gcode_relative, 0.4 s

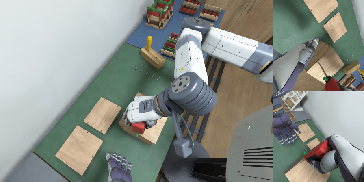R 431 83 340, 0 3 -100, 91 40 1, 35, tips 22 24 124, 19 75 126, 3 71 125, -13 66 122, -27 68 110. L 446 160 268, 15 -95 -26, -28 -29 91, 31, tips 56 -103 74, 27 -145 95, 4 -154 102, -18 -145 97, -40 -123 85. Base. Camera 376 175 773, 26 -40 -88, -87 -49 -3

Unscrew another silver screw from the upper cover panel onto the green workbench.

T1 G91 G1 X-1.4 Y-3.3 Z1.6 A0.0 B0.0 C0.0 S19.1
T1 M100 (middle) 0.3 -0.9 -0.5
T2 G91 G1 X0.0 Y0.0 Z0.0 A0.0 B0.0 C0.0 S30.8
